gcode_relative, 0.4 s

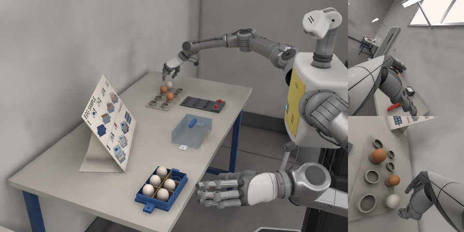R 682 -727 85, 27 -34 -90, 81 59 2, 30, tips 13 19 134, 17 83 136, 7 47 80, -11 44 71. L 430 577 374, 89 -37 -26, -44 -86 -27, 104, tips 9 10 133, 25 -112 135, 7 -113 135, -11 -113 131. Base. Camera 460 1280 936, 8 -87 -48, -100 -10 1

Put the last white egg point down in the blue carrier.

T1 G91 G1 X-0.5 Y1.3 Z-3.9 A0.0 B0.0 C0.0 S30.2
